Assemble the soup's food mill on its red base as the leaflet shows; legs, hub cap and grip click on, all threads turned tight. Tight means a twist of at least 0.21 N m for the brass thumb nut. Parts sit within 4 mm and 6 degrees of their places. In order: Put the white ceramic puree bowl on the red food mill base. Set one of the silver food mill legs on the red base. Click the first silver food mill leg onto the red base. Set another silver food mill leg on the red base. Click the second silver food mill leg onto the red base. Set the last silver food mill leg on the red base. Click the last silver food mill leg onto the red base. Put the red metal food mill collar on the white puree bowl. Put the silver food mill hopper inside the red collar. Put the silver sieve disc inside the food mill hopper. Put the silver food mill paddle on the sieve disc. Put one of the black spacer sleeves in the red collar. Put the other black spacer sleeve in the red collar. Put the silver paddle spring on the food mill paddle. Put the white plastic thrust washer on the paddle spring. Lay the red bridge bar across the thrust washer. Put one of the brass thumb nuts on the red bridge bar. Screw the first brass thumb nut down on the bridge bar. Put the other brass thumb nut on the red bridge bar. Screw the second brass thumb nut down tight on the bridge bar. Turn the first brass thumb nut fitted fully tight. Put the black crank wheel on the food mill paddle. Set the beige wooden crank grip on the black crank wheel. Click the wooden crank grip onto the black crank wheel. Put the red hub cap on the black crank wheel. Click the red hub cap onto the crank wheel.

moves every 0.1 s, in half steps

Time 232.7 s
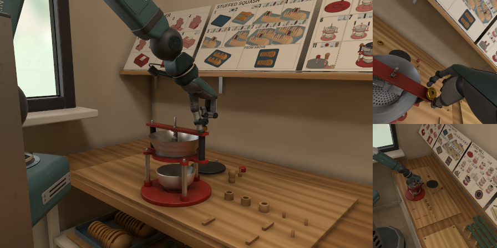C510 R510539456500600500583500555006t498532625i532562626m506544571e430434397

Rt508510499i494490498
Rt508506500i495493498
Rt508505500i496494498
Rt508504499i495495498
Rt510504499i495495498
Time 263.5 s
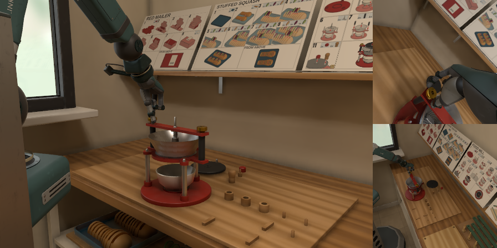C510 R474539490500600500553500585007t498531625i532562626m507544569e425434403

Rt508509499i494490498
Rt508505500i495493498
Rt508504500i495494498
Rt509504499i494495497
Rt510504498i493495497
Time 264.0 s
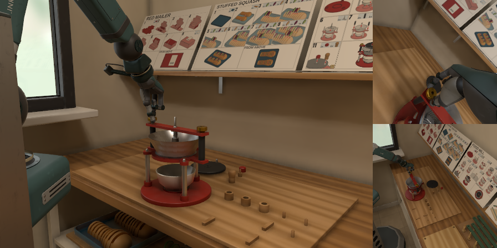C510 R474539490500600500553499585004t502533625i528560626m507544569e425434403

Rt511505498i493495497
Rt511506498i493494498
Rt511508498i494493498
Rt510509498i496492498
hold
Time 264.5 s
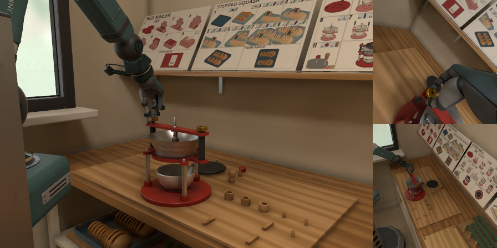C510 R474539490500600500553500585011t512528625i517565626m507544569e425434403

Rt504498500i499502500
Rt503495500i499505500
Rt500495500
Rt494498500i505502500
Rt486502500i512498500
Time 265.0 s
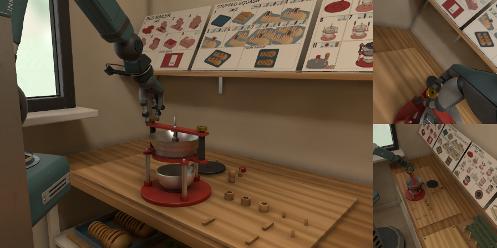C510 R474539490500600500553500585018t515523625i516569626m507544569e425434403

Rt483507500i515494500
Rt488508500i512492500
Rt496509499i504492499
Rt504510499i497490498
Rt507510499i494490498
